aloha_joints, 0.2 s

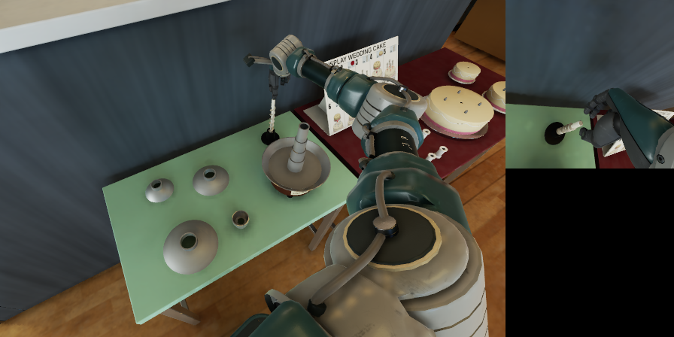R joints 53 62 -53 59 50 -54 41, 607 -585 243, 0 0 -100, 76 -65 0, 26, tips 15 26 125, 24 67 126, 6 67 125, -10 40 66, -22 39 60. Torso joints 812. Base. Head -41 54. Camera 109 -54 784, 44 -38 -81, -65 -76 0
[0.917, 1.090, -0.917, 1.033, 0.879, -0.950, 0.718, 0.27, 0.015, 0.026, 0.125, 0.024, 0.067, 0.126, 0.006, 0.067, 0.125, -0.010, 0.040, 0.066, -0.022, 0.039, 0.060, 0.812, 0.000, 0.000, 0.000, -0.714, 0.941]

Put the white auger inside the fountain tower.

[0.894, 1.072, -0.918, 1.006, 0.871, -0.915, 0.722, 0.27, 0.015, 0.026, 0.125, 0.024, 0.067, 0.125, 0.006, 0.067, 0.125, -0.011, 0.040, 0.066, -0.021, 0.039, 0.059, 0.812, 0.000, 0.000, 0.000, -0.713, 0.941]
